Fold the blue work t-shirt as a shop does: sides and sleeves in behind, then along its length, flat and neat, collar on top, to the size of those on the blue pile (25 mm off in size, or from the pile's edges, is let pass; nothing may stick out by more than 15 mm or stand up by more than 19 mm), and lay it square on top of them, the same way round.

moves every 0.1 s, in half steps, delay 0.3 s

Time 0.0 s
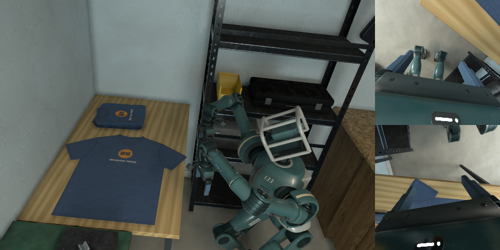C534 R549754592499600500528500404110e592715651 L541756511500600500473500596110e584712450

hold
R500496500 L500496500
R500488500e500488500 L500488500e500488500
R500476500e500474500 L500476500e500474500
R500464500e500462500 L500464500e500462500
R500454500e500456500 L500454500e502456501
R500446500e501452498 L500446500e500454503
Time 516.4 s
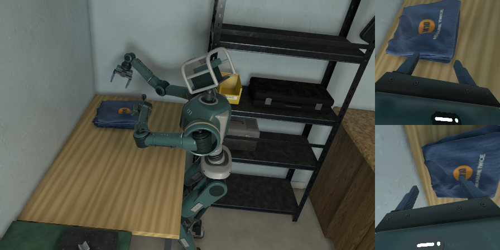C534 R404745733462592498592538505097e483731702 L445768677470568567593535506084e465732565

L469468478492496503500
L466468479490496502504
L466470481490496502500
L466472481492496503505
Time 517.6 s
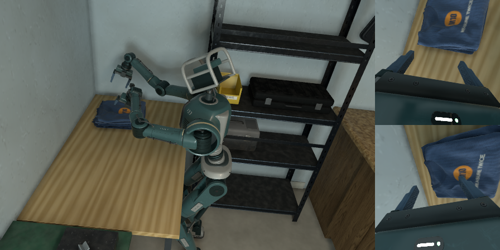C534 R404746733462592498592538505097e483731702 L424750665460577549590542507108e463716565

L493496499
hold
hold
hold
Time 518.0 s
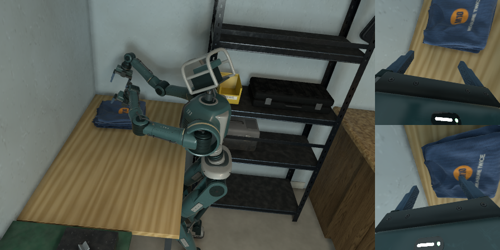C534 R404745733462592498592538505097e483731702 L421748664458578547589544507108e463714566

R493502505502502501503
R487502510502502504504
R478504513501504508500
R471506515502506513500
R465510520504510517500
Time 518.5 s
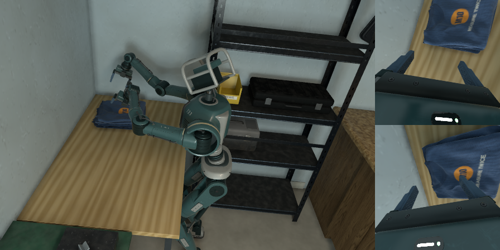C534 R402746734460592499592540504101e482730702 L421748664458578547589544507108e463714566

R462512523504510520504
R461516524505510522500
R458518524505512522500
R459520523506512521500
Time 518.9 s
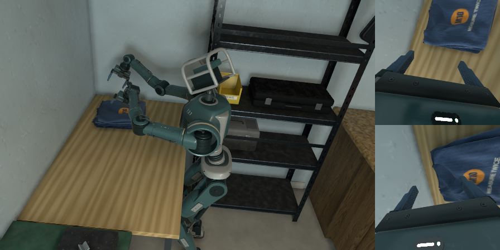C534 R395747738451587503587549500105e482731702 L421748664458578547589544507108e463714566

R463522521506512521503
R469524521506510524500
R470524522506510524500
R475524520506512524500
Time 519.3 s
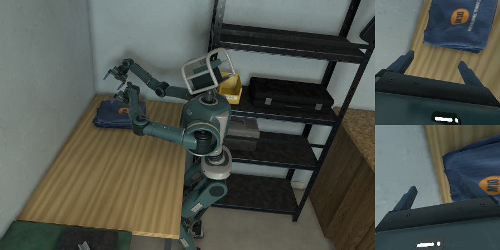C534 R386752743437577512577564494108e482734701 L421748664458578547589544507108e463714566

R476526519506512524500
R479528516506510521500
R483528514506510521500
R487528512506510524500e510540485
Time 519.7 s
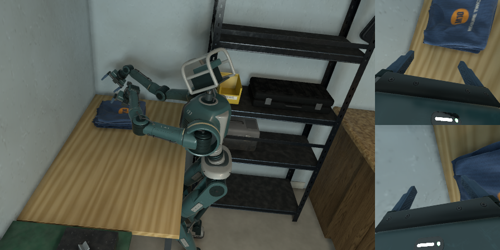C534 R381757746427566519566575492108e484741700 L421748664458578547589544507108e463714566

R490530512506510524500
R491532511506510521500
R492534509506508521500
R495532506506506518500
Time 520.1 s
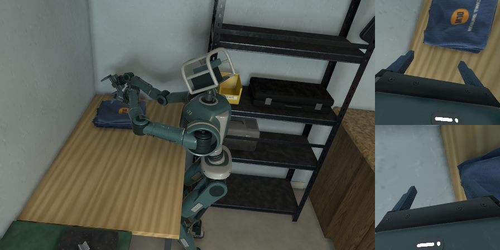C534 R378763749419553527552585490108e487748698 L421748664458577547589544507108e463714566

R498528506505506515500
R499520504504506511500
R500514503501504508500
R500508500
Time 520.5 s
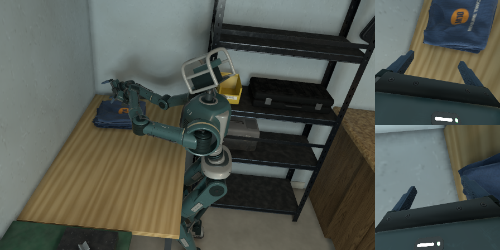C534 R377769751415541533540591491108e489754696 L421748664458578547589544507108e463714566

R500504500502500501500
hold
hold
R500502500
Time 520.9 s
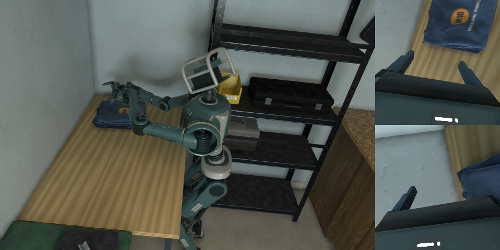C534 R377771751414537535536593492108e490756695 L421748664458578547589544507108e463714566

R499504502
R499508502
R500510503
R502514501
R500516503
